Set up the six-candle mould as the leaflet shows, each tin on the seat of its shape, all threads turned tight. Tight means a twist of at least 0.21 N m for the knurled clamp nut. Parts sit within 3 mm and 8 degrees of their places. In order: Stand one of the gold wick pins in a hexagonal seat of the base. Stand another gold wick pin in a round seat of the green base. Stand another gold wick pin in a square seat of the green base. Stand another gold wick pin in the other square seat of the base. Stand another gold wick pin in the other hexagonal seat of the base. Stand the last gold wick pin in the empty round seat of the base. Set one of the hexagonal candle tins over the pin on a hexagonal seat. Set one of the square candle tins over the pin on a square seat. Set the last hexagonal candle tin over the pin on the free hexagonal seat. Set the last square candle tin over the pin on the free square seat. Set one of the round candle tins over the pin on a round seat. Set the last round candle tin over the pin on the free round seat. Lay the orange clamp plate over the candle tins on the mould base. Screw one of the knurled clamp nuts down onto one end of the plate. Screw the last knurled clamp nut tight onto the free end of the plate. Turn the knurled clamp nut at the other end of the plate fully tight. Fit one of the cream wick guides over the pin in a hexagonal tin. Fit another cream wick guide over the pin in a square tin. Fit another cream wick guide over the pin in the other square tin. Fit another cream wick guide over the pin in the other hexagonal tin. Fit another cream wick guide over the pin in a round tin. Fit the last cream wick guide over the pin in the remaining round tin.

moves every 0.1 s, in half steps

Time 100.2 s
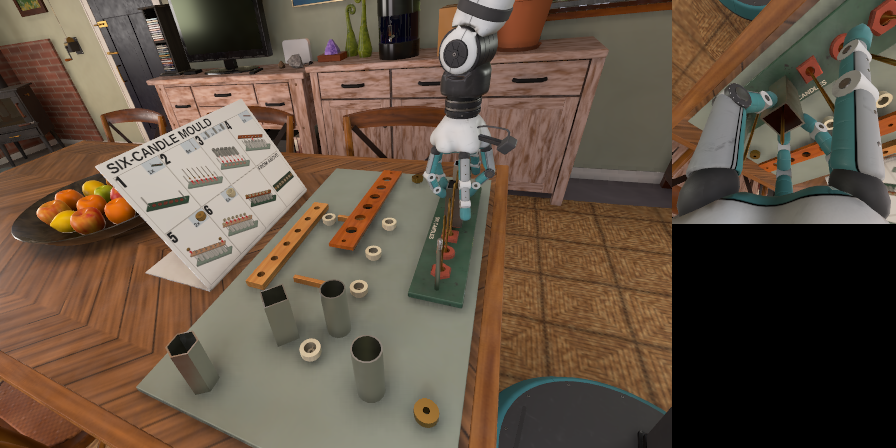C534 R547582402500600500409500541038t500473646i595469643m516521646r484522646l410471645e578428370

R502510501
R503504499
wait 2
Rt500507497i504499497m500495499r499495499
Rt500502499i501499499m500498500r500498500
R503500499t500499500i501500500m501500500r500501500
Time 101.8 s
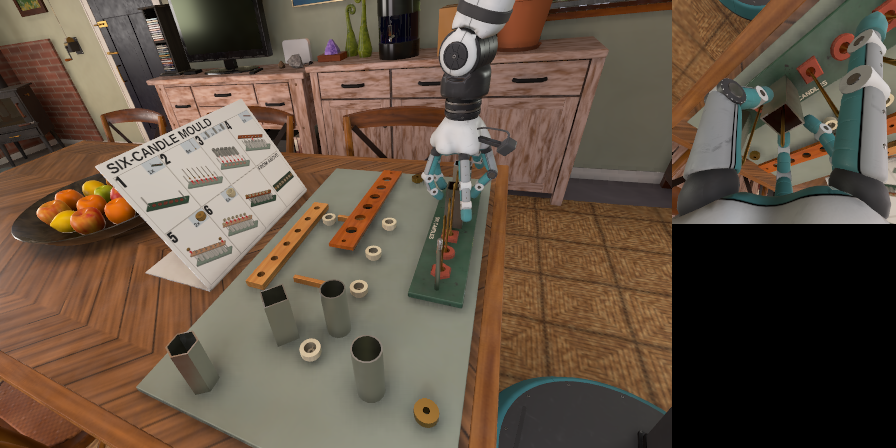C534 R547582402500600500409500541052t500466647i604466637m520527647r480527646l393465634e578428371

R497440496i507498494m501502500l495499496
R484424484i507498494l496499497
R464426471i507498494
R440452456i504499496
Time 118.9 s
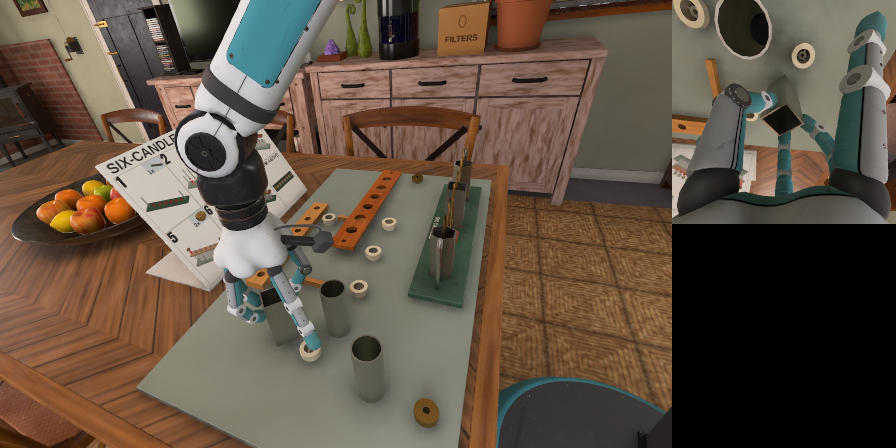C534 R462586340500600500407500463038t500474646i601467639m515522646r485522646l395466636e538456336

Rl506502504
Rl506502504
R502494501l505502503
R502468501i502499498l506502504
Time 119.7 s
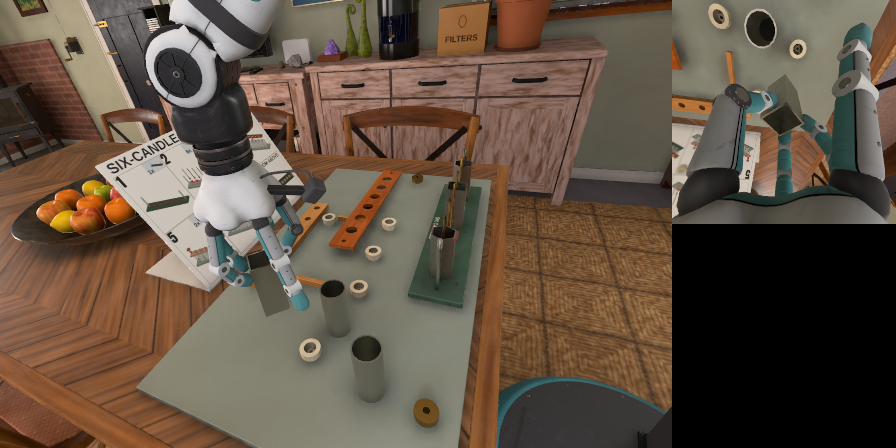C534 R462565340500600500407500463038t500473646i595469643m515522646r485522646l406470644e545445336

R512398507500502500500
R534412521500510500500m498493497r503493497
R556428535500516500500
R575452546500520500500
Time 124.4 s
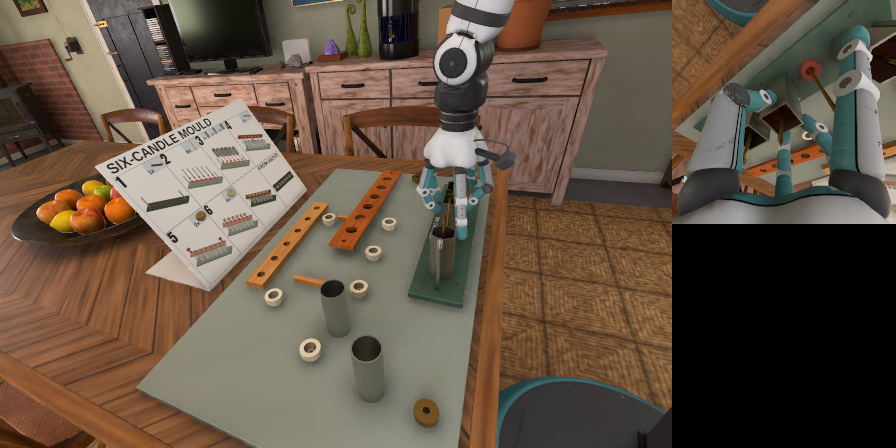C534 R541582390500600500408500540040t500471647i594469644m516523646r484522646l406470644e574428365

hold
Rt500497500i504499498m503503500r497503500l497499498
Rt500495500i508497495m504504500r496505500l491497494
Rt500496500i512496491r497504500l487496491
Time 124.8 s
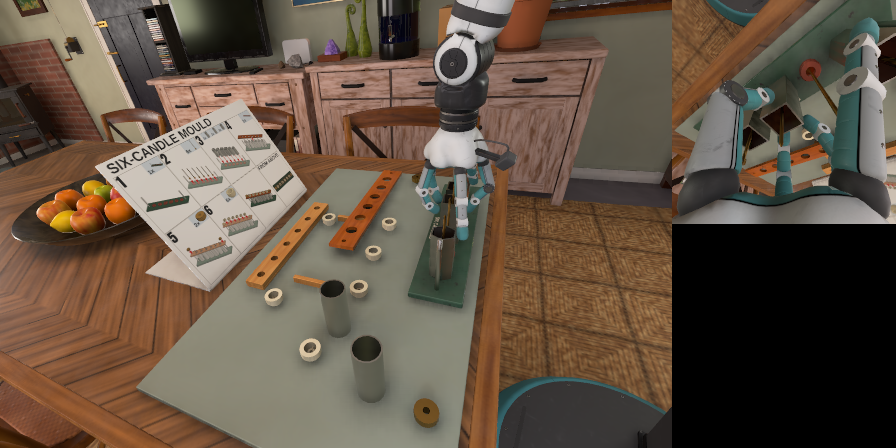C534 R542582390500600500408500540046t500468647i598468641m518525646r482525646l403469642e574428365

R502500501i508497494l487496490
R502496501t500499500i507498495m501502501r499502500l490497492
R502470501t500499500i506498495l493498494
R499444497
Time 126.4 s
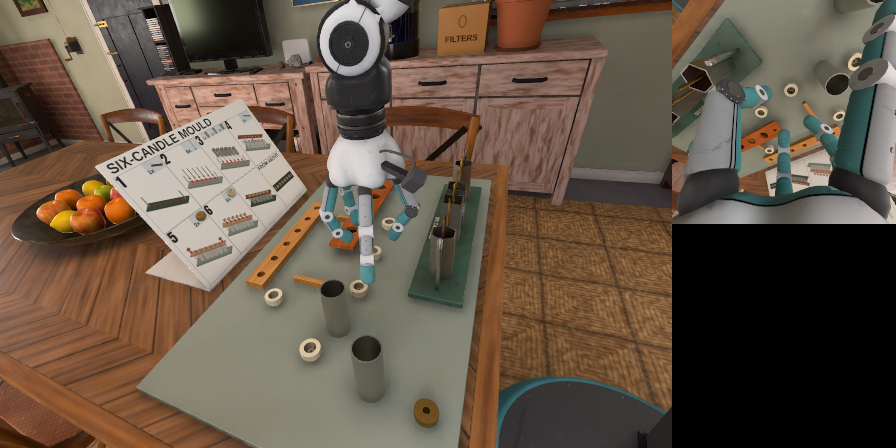C534 R501568355500600500408500540054t500465647i611464631m521528647r480528646l387463629e564427342

R425512436
R431514439
R451526457
R472538476
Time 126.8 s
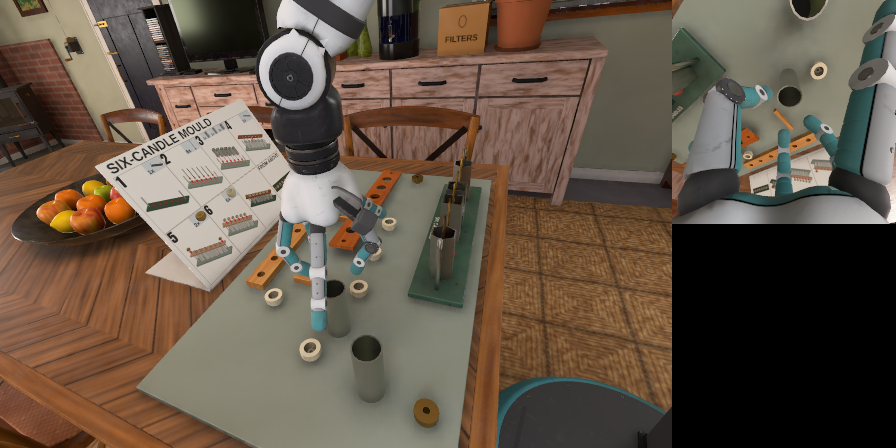C534 R486573342501600500408500540054t500465647i611464631m521528647r480528646l387463629e555434337

R490528490
R499510497
hold
hold
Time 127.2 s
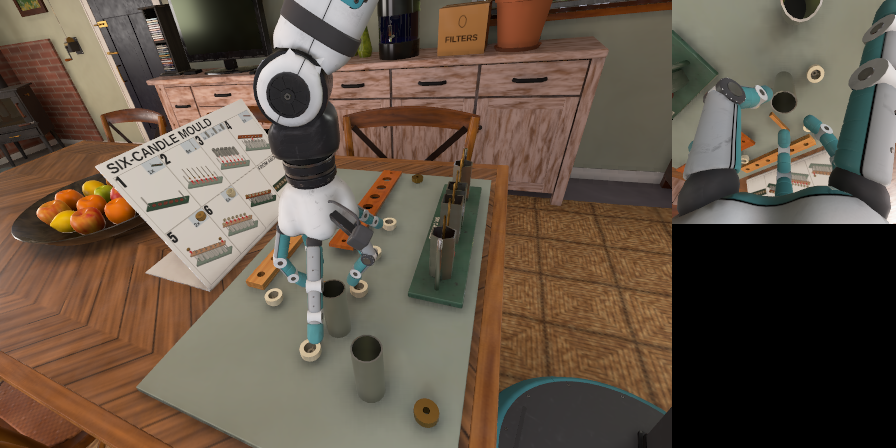C534 R485575341500600500408500540054t500465647i611464631m521528647r480528646l387463629e552437336

hold
R502522501
R503542499t500502500i501500498m498498500r501499500
R504550500t500501500m499499500r500499500
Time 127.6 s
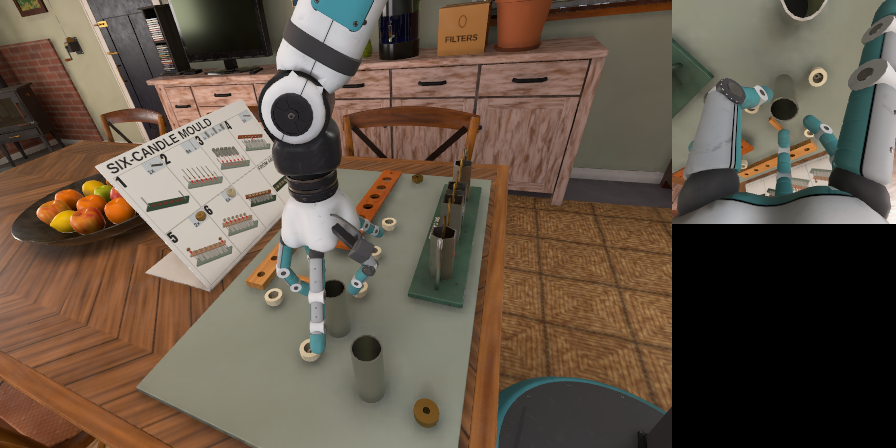C534 R485581341500600500408500540052t500466647i610464631m520527647r480528646l387463629e550439337

R504544500t500505498i501500499m497496498r502497499l501501501
R504526500t500502500i503499497m499498500r500499500l500501500
R503508499t500501500m500499500
Rt500502500i503499497m499498500r501498500l501500500
Rt500501500i503499497m499499500r501500500l499499499
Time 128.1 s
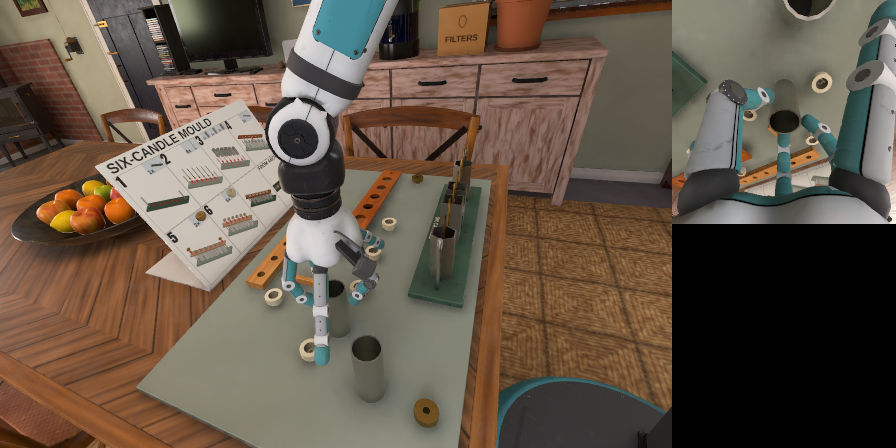C534 R485586341500600500408500540047t500469646i610465632m518525646r481526646l389464630e547443337

Rt500504500m497497500r502497500
Rt500504500m497497500r504495500
Rt500504500m497496500r502497500
Rt500504500m497496500r503497500
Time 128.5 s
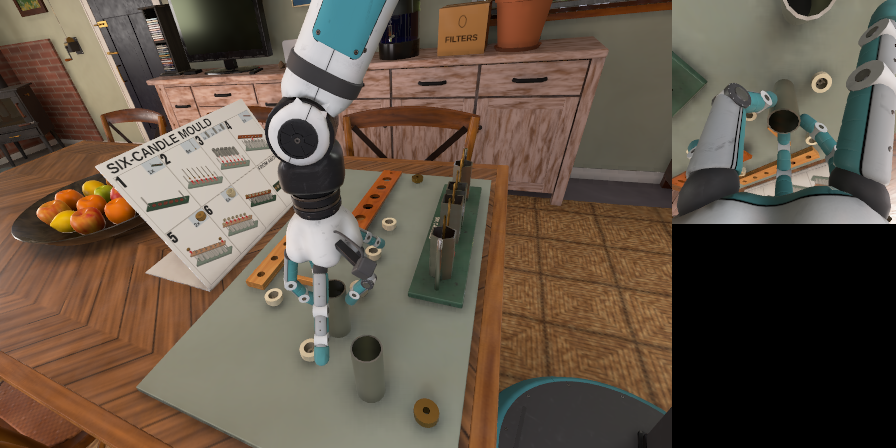C534 R485586341500600500408500540038t500474646i610465632m515522647r484522646l387463629e547443337

Rt500504500r503497500
Rt500499500m501500500
Rt500502499m498497498r501499499l501500501
Rt500506497i501499499m496495497r502497498l503501503
Rt500507497i497501502m495495497l506502505
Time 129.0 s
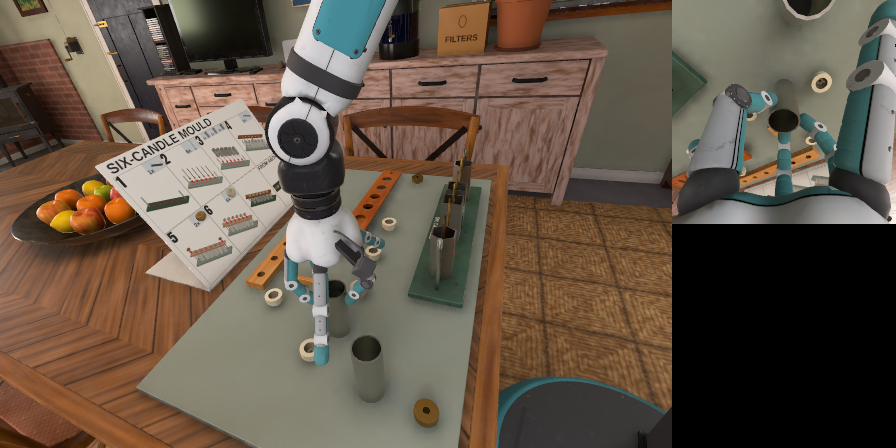C534 R485586341500600500408500540036t500474646i609465632m515521647r485522646l387463629e547443337

Ri495501504m496495498r502497498l507502506
Ri494502505r502496498l506502505
Ri497501503l506502505
Ri498501501l506502505
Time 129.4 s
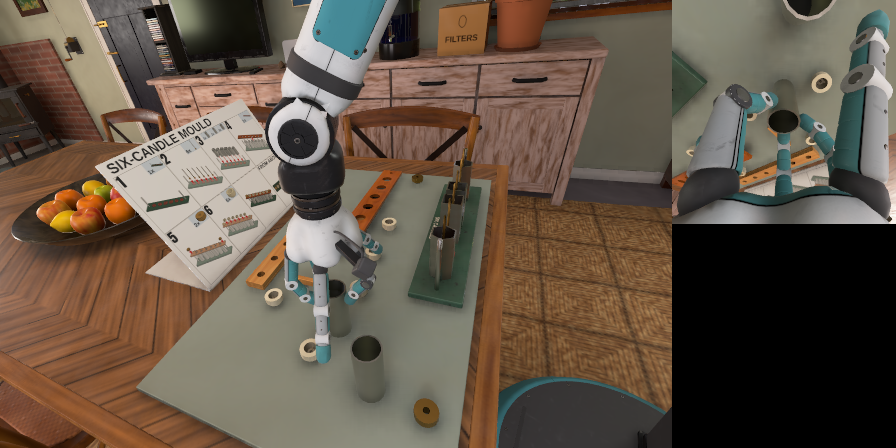C534 R485586341500600500408500540036t500475646i602467638m515521647r484521646l395466636e547443337

Rl506502504
R502496501i497501502m497495498l503501502
R502466501i495502503
R502432501i494502503r503497499l503501502
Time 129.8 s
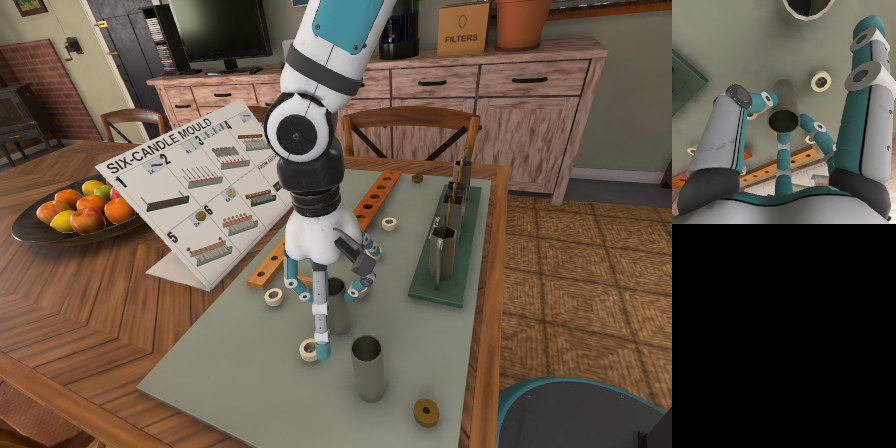C534 R485585341500600500408500540036t500475646i600468640m515521647r484521646l400467640e548441337

R504406500
R506396501i496501502
R506390506t500506497i495501502m497494497r504496497l502501501
R515394515t500507497m496493497r504495497
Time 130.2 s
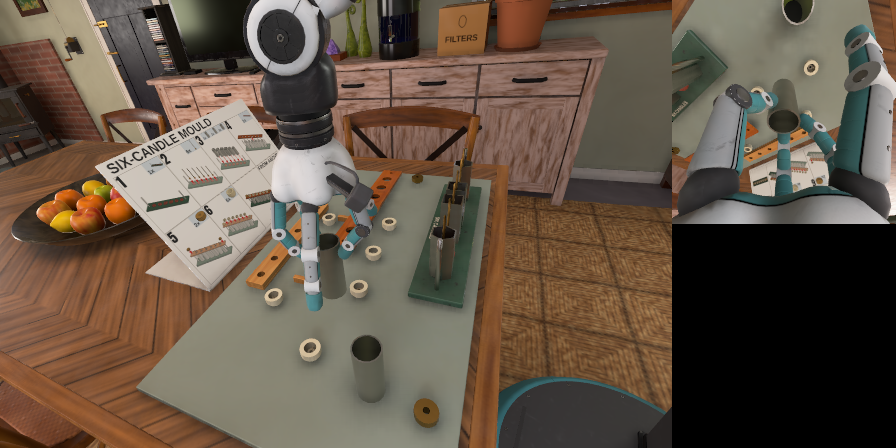C534 R485561341499600500408499540036t500475646i593470643m515521647r485521646l403468642e560429336

R534412534t500508497i497501502r504495497l502501501
R554434555l503501501
R568458572i499501501l503501502
R574476577l503501502
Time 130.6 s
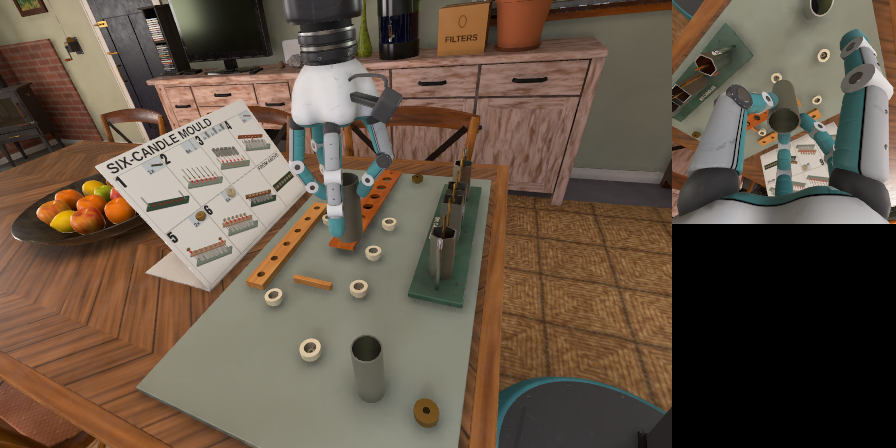C534 R494546350499600500408499540035t500475646i590470645m515521647r485521646l406470643e575420339

R577486579l503501501
R577486581l501500500
R577486581
R578486582l502501501
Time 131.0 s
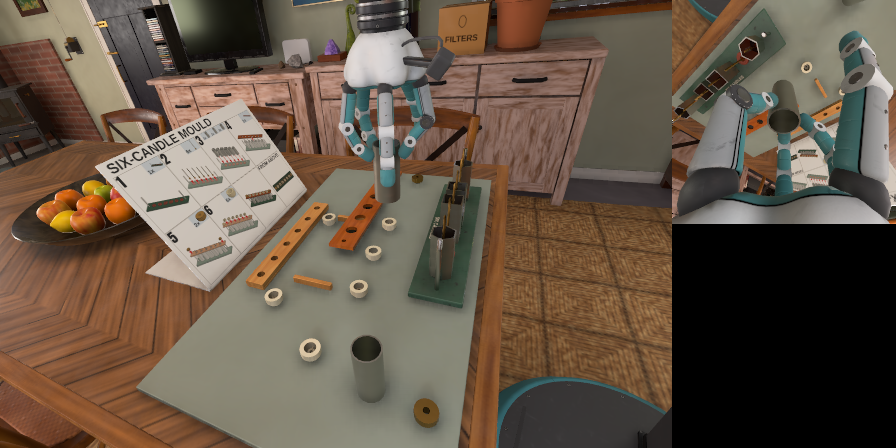C534 R512542370499600499408500540035t500475646i589471645m515521647r485521646l409470644e586416343

R578486582
R578486582
R577486581
R577486581
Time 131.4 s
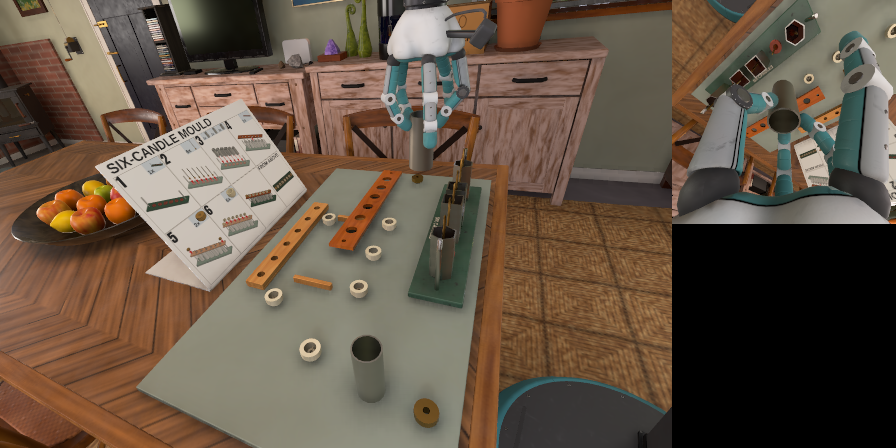C534 R528538387499600499408500540035t500475646i589471645m515521647r485521646l411471645e595413345

R578486582
R578486582
R577496581
R571510578
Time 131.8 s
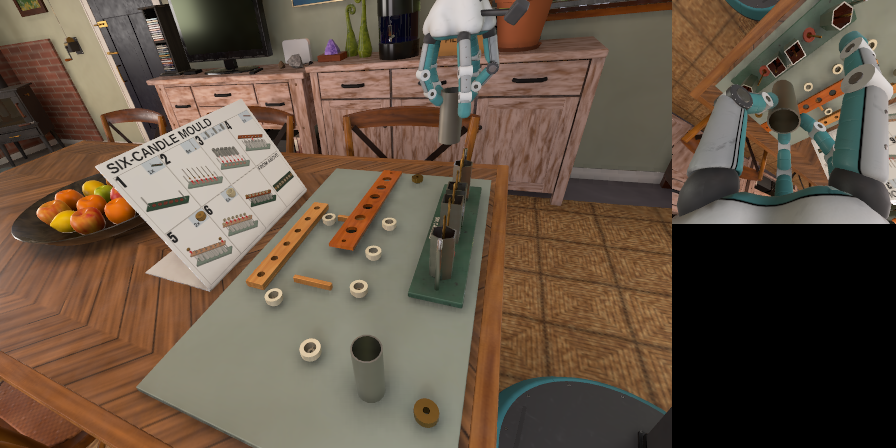C534 R544536405499600499408500540035t500475646i589471645m515521647r485521646l411471645e601412347

R556544560
R537578541
R518600521m495493496
R506606506
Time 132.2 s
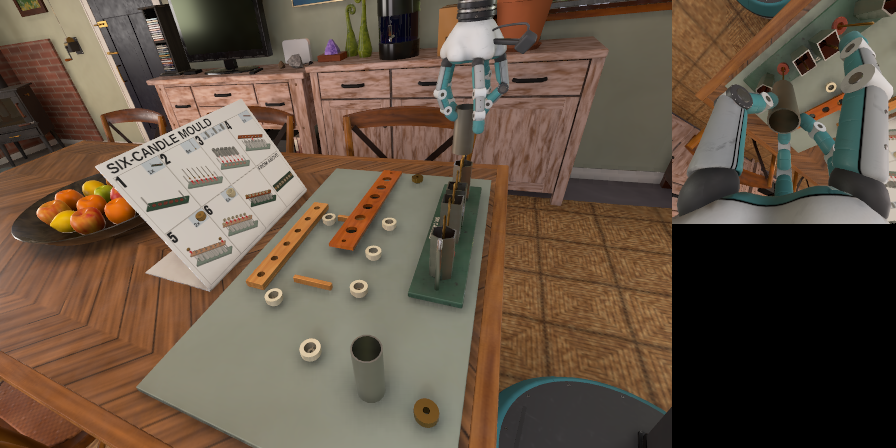C534 R553550414500600499408500540035t500475646i589471645m515521647r485521646l411471645e596416358

R501606498
R501604498
R501592498
R503574499
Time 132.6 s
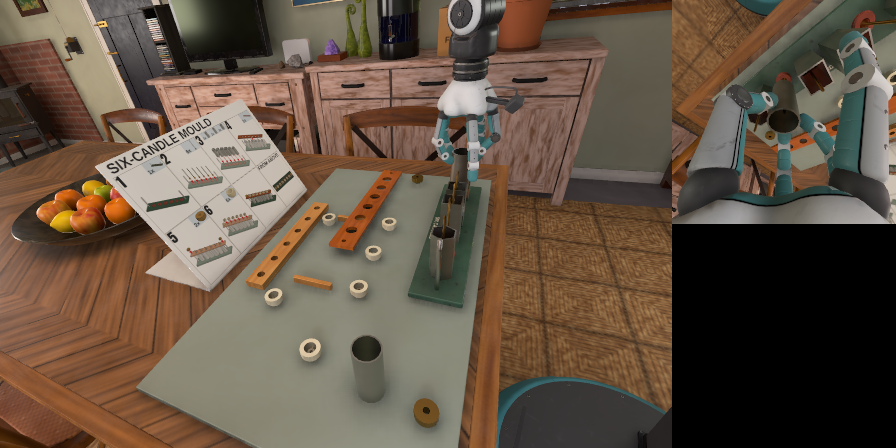C534 R553572414500600499408500540035t500475646i589471645m515520646r485521646l411471645e586424371

R503542499
hold
hold
hold
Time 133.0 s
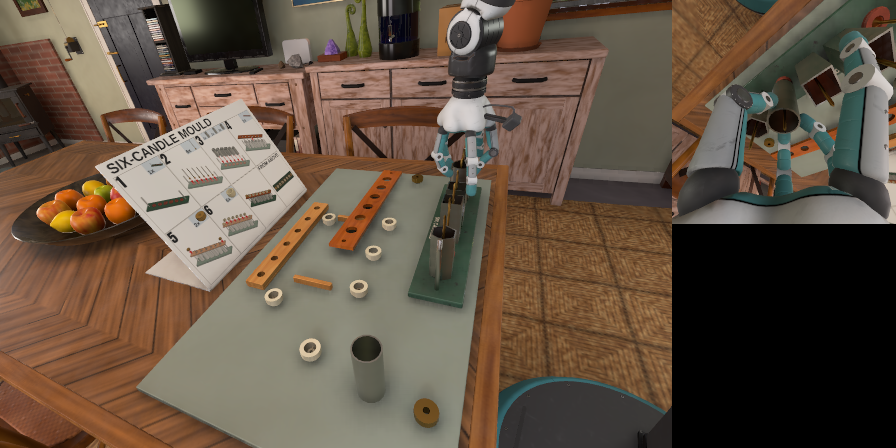C534 R553577414500600500408500540035t500475646i589471645m515520646r485521646l411471645e584427374

hold
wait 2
R501510498
R499516497498500499500
R499518497
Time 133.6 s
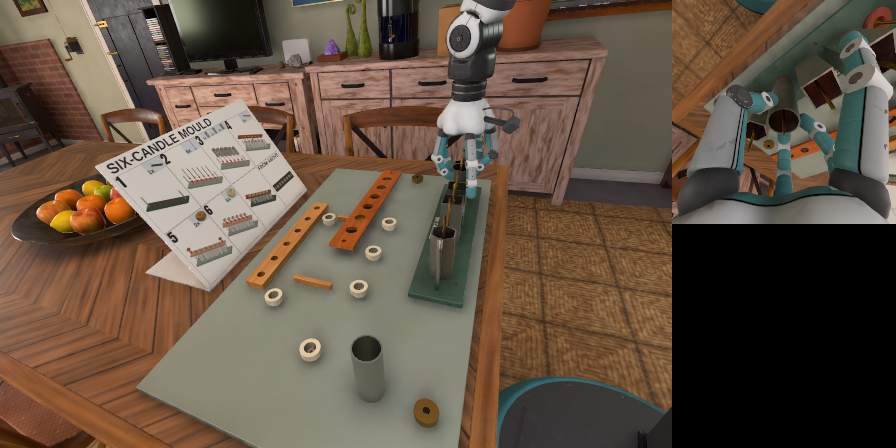C534 R553579414500600499408501540035t500475646i589471645m515520646r485521646l411471645e583428375

R500518500
R503518499
R503516499
R503512499t500506497m497495498r501497499
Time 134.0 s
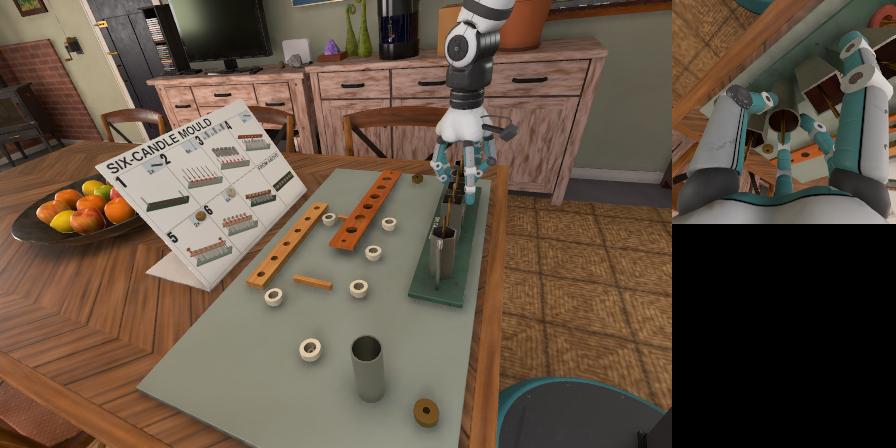C534 R553582414500600499408501540035t500475646i589471645m515520646r485521646l411471645e581430377

Rl499500499
Rt500507497r502497499
Rm496494497r503496498
Rt500509496m496493497
Rl501500500
Rt500506498m497495498r502497499l501500500
R503502499t500502499m499498499r501499499l500500501
Rt500499500m500501500r500501500l499500500
hold
Rt500499500m500501500r499501500
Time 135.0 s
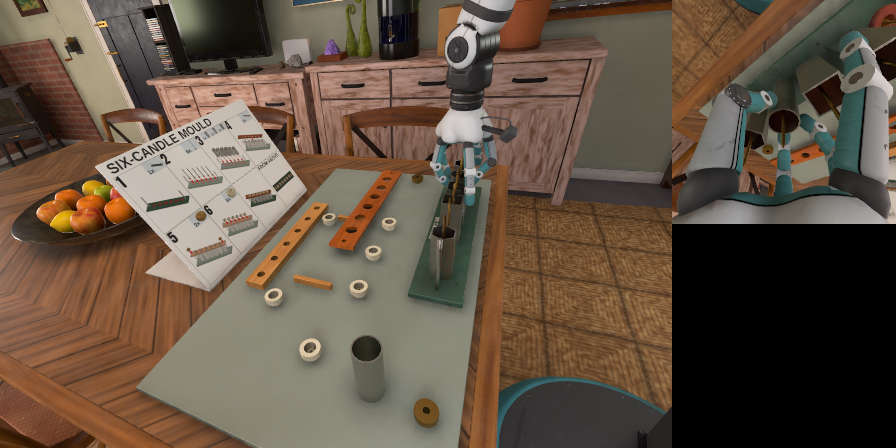C534 R553582414500600499408501540037t500473646i589471645m515521647r484522646l410471645e581431377

Rt500499500m501501500
Rt500497500m502502500r498503500
R501500498t500495500i508497496m504505500r497504500l492497496
Rt500495500i513496492l487495492
Ri516495490r498502501l487495492
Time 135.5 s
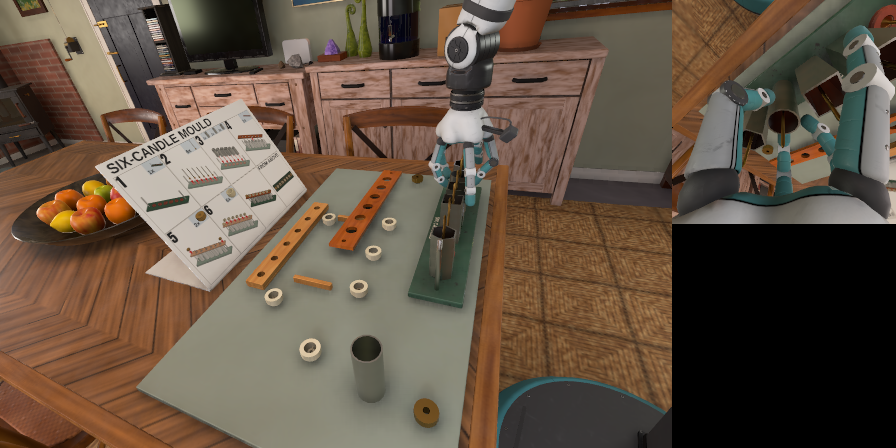C534 R553582414500600499408501540047t500468646i596469642m519526647r481526646l404469642e581430377

Ri513496491m501501500l487496491
R501496498t500498500i511496492m501501500r499502500l490497493
R498470495i507497494m501501500r499502500l492497493
R494442485l495498496
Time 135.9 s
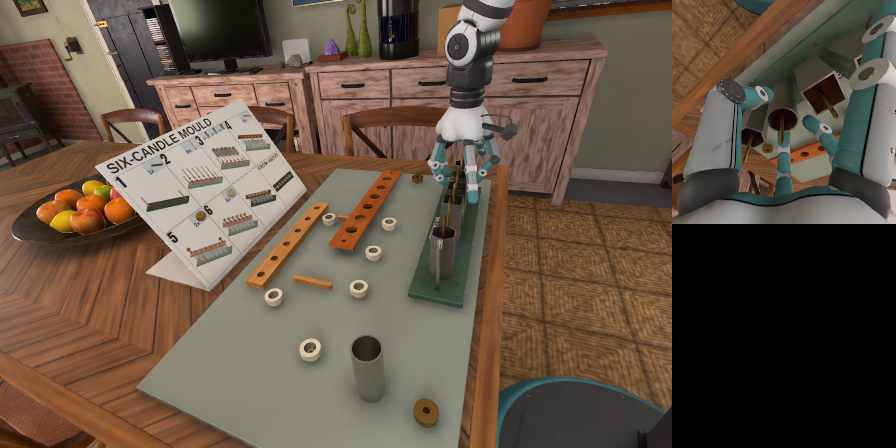C534 R553581414500600499408501540051t500466646i610464632m520527647r480527646l391465633e582429375

R480432462i502499498
R465442435
R454464418i501500499l497499497
R449484410
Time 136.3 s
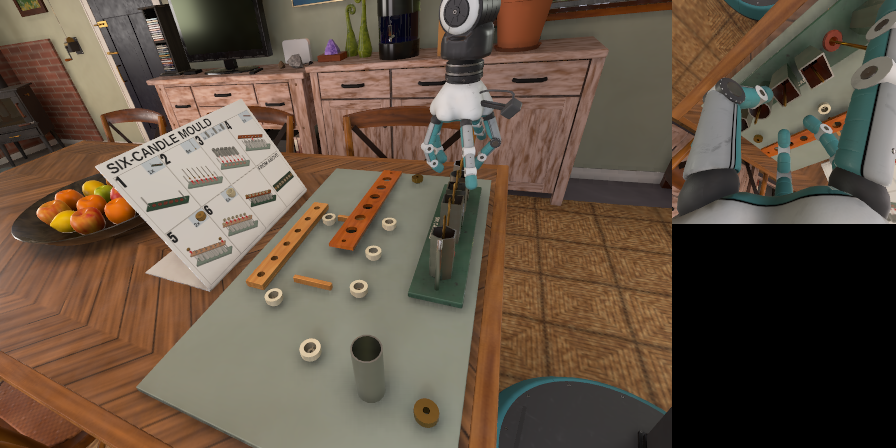C534 R546567401500600500408501540053t500466646i612463630m520528647r480528646l389464631e585421362

R446494407
R446496407i502500498l497499497
R446496407
R449496406
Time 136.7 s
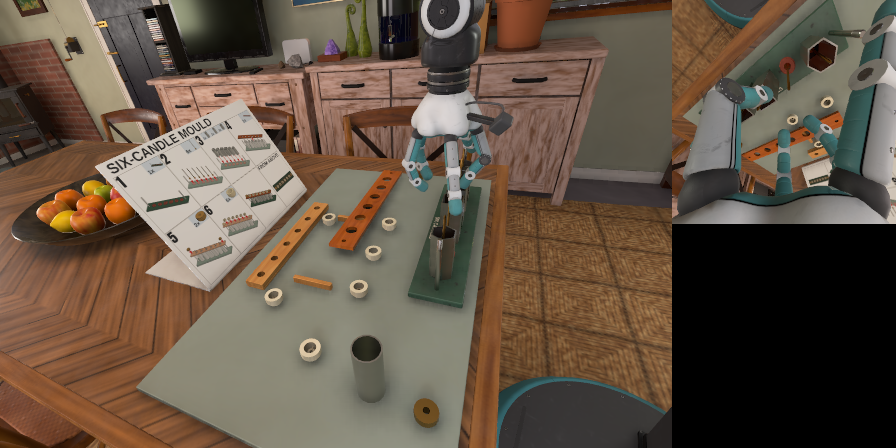C534 R533566381501600500408501540053t500466646i611464631m520528647r480528646l389464631e582419352

R449496406499500502500i503499497
R446496407
R446494407
R448494408i502499498
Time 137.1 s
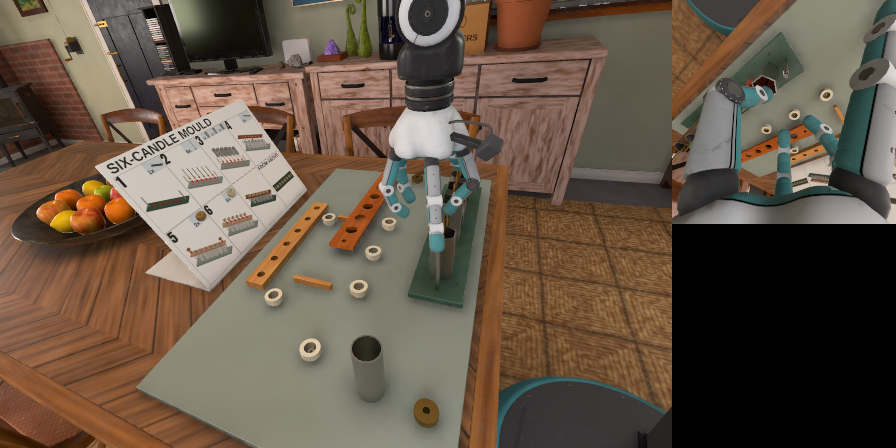C534 R522564360501600500408500540053t500466646i612464630m520528647r480528646l388464630e578419343

R448496408
R446496407i501499499
R446496407
R446494407
